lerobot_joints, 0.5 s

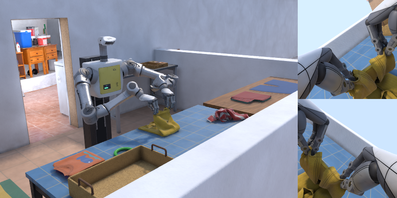R joints 47 33 -45 118 20 -79 57, 674 -46 160, 26 17 -95, 92 24 30, 0, tips 17 40 135, 26 55 136, 2 54 136, -11 50 131. L joints 55 49 -59 120 25 -66 70, 675 83 160, 26 -18 -95, -92 26 -30, 0, tips 17 -41 135, 26 -52 135, 3 -52 136, -11 -50 131. Torso joints 671. Base. Camera 1996 -1421 810, -68 68 -28, 71 70 -3
{"right_j1.pos": 47.2, "right_j2.pos": 33.1, "right_j3.pos": -45.2, "right_j4.pos": 117.5, "right_j5.pos": 20.5, "right_j6.pos": -78.6, "right_j7.pos": 57.2, "right_grip.pos": 0, "right_thumb_x.pos": 16.8, "right_thumb_y.pos": 40.2, "right_thumb_z.pos": 134.8, "right_index_x.pos": 26.2, "right_index_y.pos": 55.3, "right_index_z.pos": 136.1, "right_middle_x.pos": 1.7, "right_middle_y.pos": 54.4, "right_middle_z.pos": 136.0, "right_ring_x.pos": -11.4, "right_ring_y.pos": 49.6, "right_ring_z.pos": 130.8, "left_j1.pos": 55.4, "left_j2.pos": 49.2, "left_j3.pos": -59.3, "left_j4.pos": 120.0, "left_j5.pos": 25.1, "left_j6.pos": -66.3, "left_j7.pos": 70.5, "left_grip.pos": 0, "left_thumb_x.pos": 16.9, "left_thumb_y.pos": -40.9, "left_thumb_z.pos": 134.9, "left_index_x.pos": 25.9, "left_index_y.pos": -52.5, "left_index_z.pos": 135.2, "left_middle_x.pos": 3.2, "left_middle_y.pos": -51.8, "left_middle_z.pos": 135.6, "left_ring_x.pos": -11.4, "left_ring_y.pos": -50.5, "left_ring_z.pos": 131.2, "t1.pos": 671.1, "forward.pos": 0.0, "left.pos": 0.0, "turn_left.pos": 0.0}

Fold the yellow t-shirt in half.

{"right_j1.pos": 42.7, "right_j2.pos": 33.6, "right_j3.pos": -47.5, "right_j4.pos": 122.0, "right_j5.pos": 7.9, "right_j6.pos": -75.0, "right_j7.pos": 57.6, "right_grip.pos": 0, "right_thumb_x.pos": 21.5, "right_thumb_y.pos": 79.5, "right_thumb_z.pos": 114.7, "right_index_x.pos": 18.6, "right_index_y.pos": 31.1, "right_index_z.pos": 123.9, "right_middle_x.pos": 5.7, "right_middle_y.pos": 41.8, "right_middle_z.pos": 129.2, "right_ring_x.pos": -11.3, "right_ring_y.pos": 51.4, "right_ring_z.pos": 131.3, "left_j1.pos": 50.2, "left_j2.pos": 48.7, "left_j3.pos": -59.7, "left_j4.pos": 124.4, "left_j5.pos": 10.0, "left_j6.pos": -66.6, "left_j7.pos": 72.8, "left_grip.pos": 0, "left_thumb_x.pos": 22.3, "left_thumb_y.pos": -80.7, "left_thumb_z.pos": 114.6, "left_index_x.pos": 18.5, "left_index_y.pos": -31.2, "left_index_z.pos": 124.0, "left_middle_x.pos": 5.0, "left_middle_y.pos": -40.6, "left_middle_z.pos": 129.0, "left_ring_x.pos": -11.4, "left_ring_y.pos": -51.9, "left_ring_z.pos": 131.5, "t1.pos": 671.0, "forward.pos": 0.0, "left.pos": 0.0, "turn_left.pos": 0.0}
